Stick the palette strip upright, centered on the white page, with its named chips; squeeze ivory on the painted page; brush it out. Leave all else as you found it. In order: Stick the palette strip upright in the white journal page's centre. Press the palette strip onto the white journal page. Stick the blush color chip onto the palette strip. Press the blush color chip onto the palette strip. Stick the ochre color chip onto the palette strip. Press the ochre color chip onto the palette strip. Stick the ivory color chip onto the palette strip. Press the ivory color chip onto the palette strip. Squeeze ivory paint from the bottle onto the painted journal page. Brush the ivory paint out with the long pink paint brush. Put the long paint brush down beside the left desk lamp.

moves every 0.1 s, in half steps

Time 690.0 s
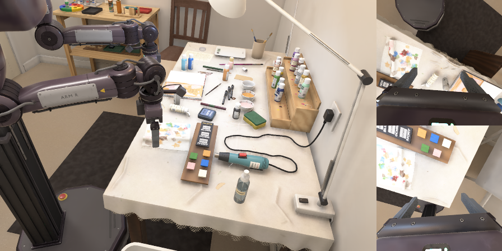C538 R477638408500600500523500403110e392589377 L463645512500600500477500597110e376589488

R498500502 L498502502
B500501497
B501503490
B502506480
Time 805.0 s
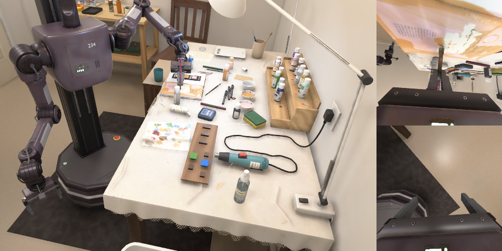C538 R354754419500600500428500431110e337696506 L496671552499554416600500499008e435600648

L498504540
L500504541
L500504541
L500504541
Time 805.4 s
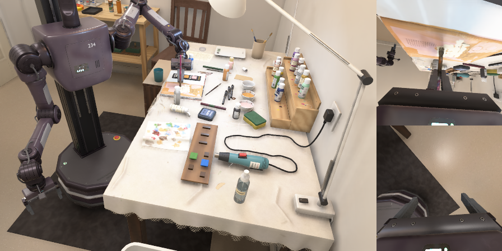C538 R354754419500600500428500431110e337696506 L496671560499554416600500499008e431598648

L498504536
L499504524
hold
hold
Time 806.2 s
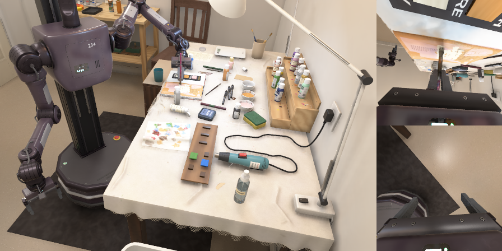C538 R355754419500600500428500430110e337696506 L496671565499554416600500499008e429597648

hold
L506494483
L515484460
L521486439
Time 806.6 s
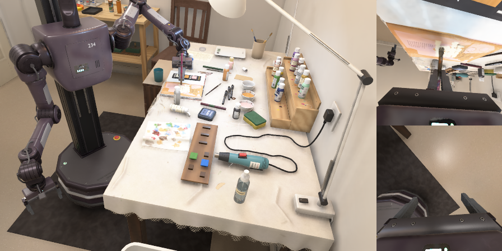C538 R355754419500600500428500430110e337696506 L498670561499554416600500499008e431598648

L526496428
L528500424
L526500426
L522504437
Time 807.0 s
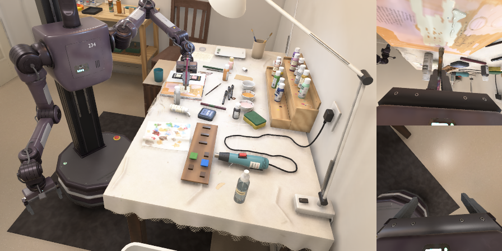C538 R355754419500600500428500430110e337696506 L504669544498554416600501498008e445603646

L516510454
L508512483
L500512510
L497508526
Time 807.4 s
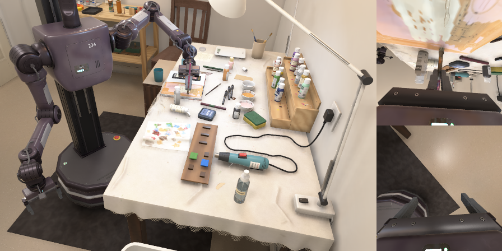C538 R355754419500600500428500430110e337696506 L507671539499554416600500499008e450606644

L497504532
L498504536
L498504536
L498504536
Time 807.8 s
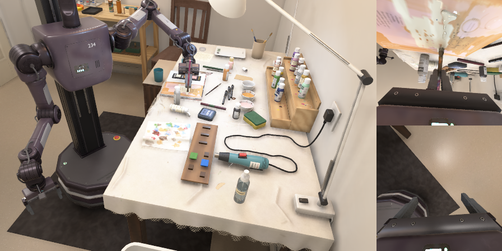C538 R354754419500600500428500431110e337696506 L507671546499554416600500499008e446604645

L498504536
L498504536
L497504534e482498506
L498504536
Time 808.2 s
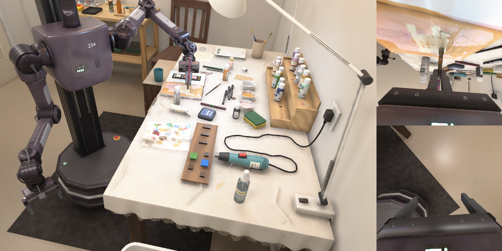C538 R354754419500600500428500431110e337695506 L507671553499554416600500499008e442602646

L498504536
L498504536
L496504536
L497498534
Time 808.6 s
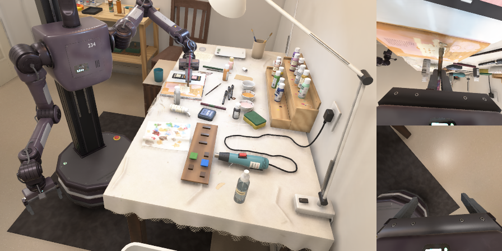C538 R355754419500600500428500431110e337695506 L507671561499554416600500499008e439601647

L500494529
L503488497
L507488459
L511494427
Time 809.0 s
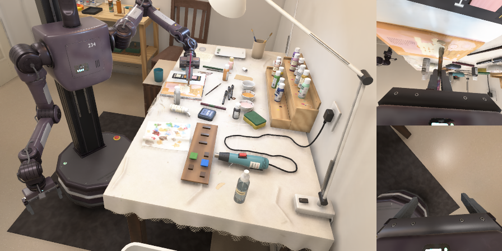C538 R355754419500600500428500430110e337695506 L508669560499554416600500499008e439601647

L514500413
L515504421
L510508443
L505512478
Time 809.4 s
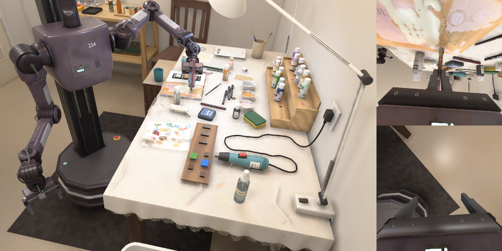C538 R355754419500600500428500431110e337695506 L512670544498555416600501499008e450605644

L500512508
L498508528
L497504534
L496504538
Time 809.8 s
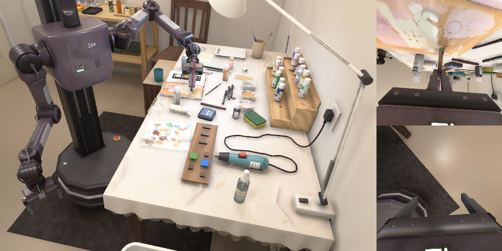C538 R354754419500600500428500431110e337695506 L512671547499554416600500499008e449605644

L498504540
L500504541
L500504541
L498504540
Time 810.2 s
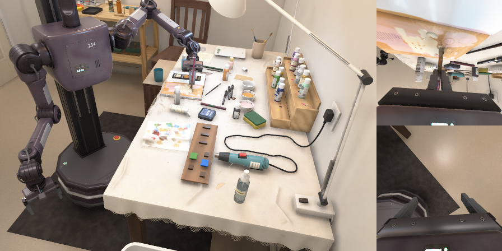C538 R354754419500600500428500431110e337695506 L512671556499554416600500499008e445602645

L498504540
L498498540
L499494533
L501488496
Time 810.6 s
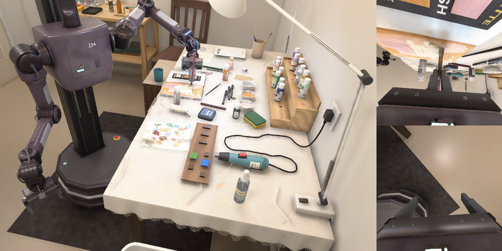C538 R355754419500600500428500430110e337695506 L512671564499554416600500499008e441600646

L503488458
L505494427
L508500414
L506504422
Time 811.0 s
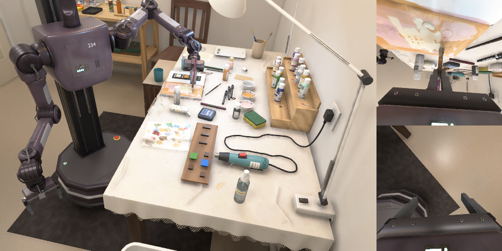C538 R355754419500600500428500431110e337695506 L514669550498555416600501499008e448604644

L504508442
L501512478
L498512510
L498508528
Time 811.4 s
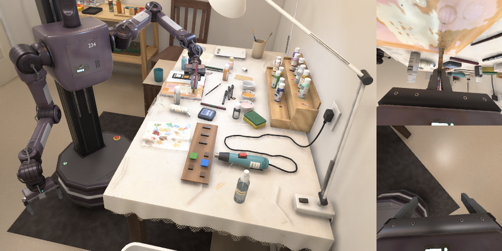C538 R355754419500600500428500430110e337695506 L515671543499554416600500499008e453606643

L499504535
L498504538
L498504540
L500504541
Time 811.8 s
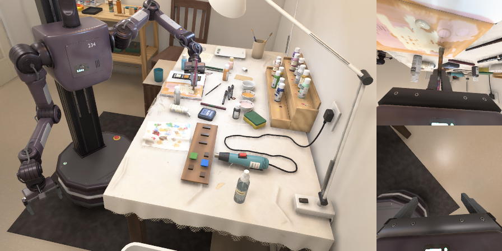C538 R354754419500600500428500431110e337695506 L515671551499554416600500499008e449604644

L500504541
L498504540
L498504540
L498504540
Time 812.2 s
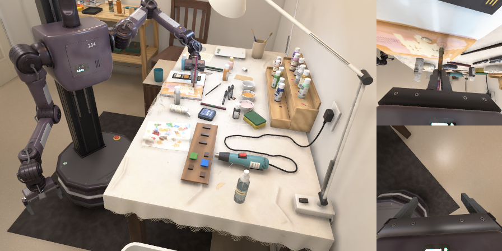C538 R354754419500600500428500431110e337695506 L515671559499554416600500499008e446602645

L498504538
L497504524
L498504510
hold
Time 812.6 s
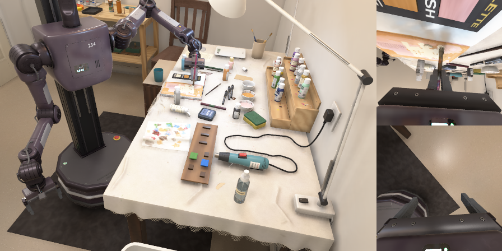C538 R355754419500600500428500431110e337695506 L515671564499554416600500499008e444601645

hold
hold
hold
hold
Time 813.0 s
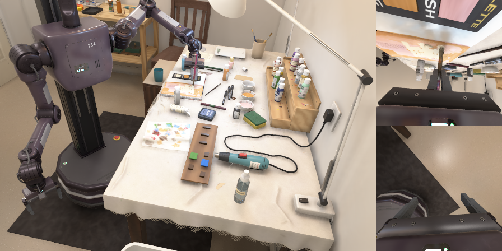C538 R355754419500600500428500431110e337695506 L515671564499554416600500499008e444601645

hold
L501494478
L504484452
L508486426
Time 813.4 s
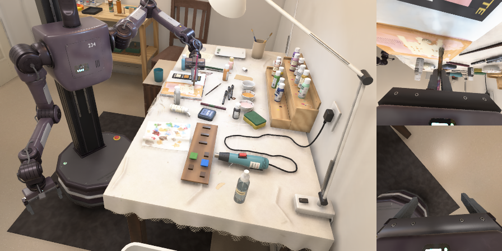C538 R355754419500600500428500430110e337695506 L516670559499555416600500499008e446601645

L508496414
L506504422
L504508444
L501512478
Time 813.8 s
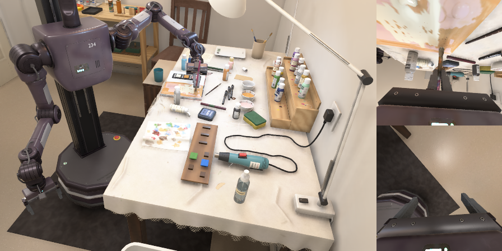C538 R355754419500600500428500431110e337695506 L517670543498555416600501499008e455606642

L498512508
L498506528
L498504536
L498504540
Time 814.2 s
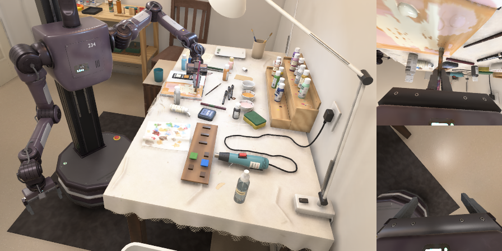C538 R354754419500600500428500431110e337695506 L518671547499554416600500499008e453605642

L498504540
L498504538
L498504538
L498504540
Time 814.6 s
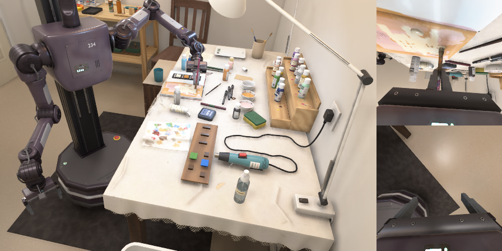C538 R354754419500600500428500431110e337695506 L518671555499554416600500499008e450603644

L498504540
L498504540
L498504538
L499504524
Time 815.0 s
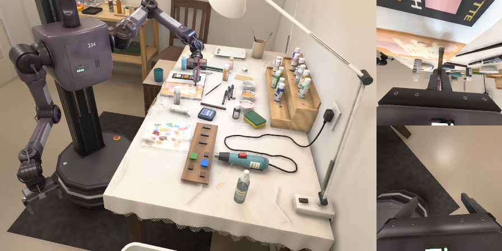C538 R354754419500600500428500431110e337695506 L518671563499554416600500499008e447601644

hold
hold
L498504502
L496502499e495506505
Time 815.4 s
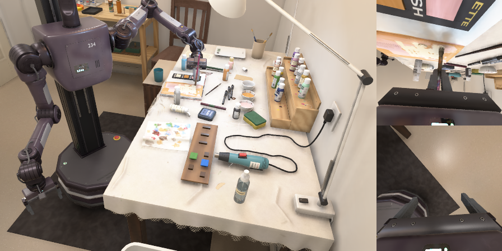C538 R355754419500600500428500431110e337695506 L518671564499554416600500499008e446601644

L486494491
L474484478
L465484464
L458494456
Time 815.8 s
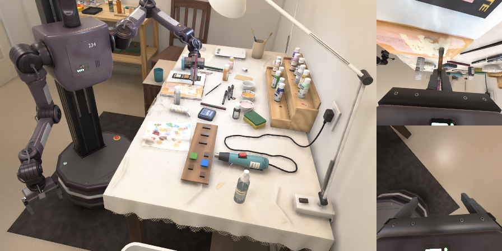C538 R355754419500600500428500430110e337695506 L513669559499555416600500499008e443601646

L463504462
L471510473
L483514492
L493514513
